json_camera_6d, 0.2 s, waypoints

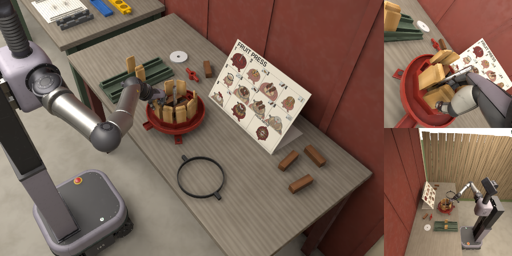R -140 -91 1524, 2 65 76, 79 -48 39, 25, tips 12 20 105, 20 58 105, 5 58 105, -8 34 52. Base. Camera 1245, 0 -64 -77
{"arm": {"position": [-0.140, -0.091, 1.524], "rotation": [-0.617, -0.595, 0.515, 0.787, -0.479, 0.388], "gripper": 0.025, "thumb": [0.012, 0.020, 0.105], "index": [0.020, 0.058, 0.105], "middle": [0.005, 0.058, 0.105], "ring": [-0.008, 0.034, 0.052]}, "base": [0.000, 0.000, 0.000]}

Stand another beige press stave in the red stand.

{"arm": {"position": [-0.140, -0.091, 1.524], "rotation": [-0.617, -0.595, 0.515, 0.787, -0.480, 0.388], "gripper": 0.025, "thumb": [0.013, 0.021, 0.105], "index": [0.020, 0.059, 0.106], "middle": [0.005, 0.058, 0.105], "ring": [-0.008, 0.033, 0.054]}, "base": [0.000, 0.000, 0.000]}
